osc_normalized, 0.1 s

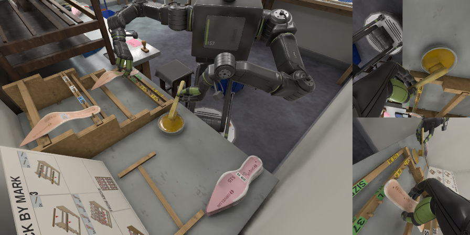R 282 -445 907, 41 -26 -87, 55 84 1, 40, tips 17 20 125, 21 75 126, 4 75 127, -10 40 66, -21 39 60. L 397 -131 912, 4 -94 -34, 29 -31 91, 4, tips 14 -39 123, 22 -57 127, 4 -59 126, -11 -56 120, -28 -65 110. Base. Camera 928 -15 1387, -65 -16 -75, -23 97 -1

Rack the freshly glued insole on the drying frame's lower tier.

[0.007, 0.003, -0.002, 0.000, 0.000, 0.000, 0.47, 0.000, 0.000, 0.000, 0.000, 0.000, 0.000, 0.000, 0.000, 0.000, 0.000, 0.000, 0.000, 0.000, 0.000, 0.000, 0.007, 0.004, -0.004, 0.000, 0.000, 0.000, 1.00, 0.000, 0.000, 0.000, 0.000, 0.000, 0.000, 0.000, 0.000, 0.000, 0.000, 0.000, 0.000, 0.000, 0.000, 0.000, 0.000, 0.000, 0.000]
